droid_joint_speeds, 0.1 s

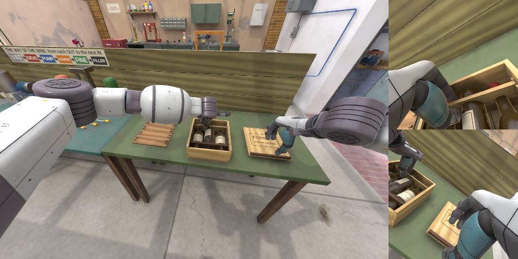R joints 115 73 -85 132 -128 67 -119, 646 -261 178, 10 1 -99, 99 10 10, 54, tips 21 21 153, 34 95 155, 9 96 154. L joints 119 29 -103 96 41 -75 94, 857 39 73, 13 3 -99, -96 -24 -14, 5, tips 22 -40 153, 24 -77 155, 9 -54 90. Torso joints 393. Base. Camera 234 12 554, 77 11 -63, 14 -99 0

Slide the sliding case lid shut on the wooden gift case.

[0.00, 0.00, 0.00, 0.00, 0.00, 0.00, 0.00, 0.54, 0.000, 0.000, 0.000, 0.000, 0.000, 0.000, 0.000, 0.000, 0.000, 0.07, 0.02, 0.03, 0.03, 0.08, -0.04, -0.04, 0.95, 0.000, 0.000, 0.000, 0.000, 0.000, 0.000, 0.000, 0.000, 0.000, 0.002, 0.000, 0.000, 0.00]
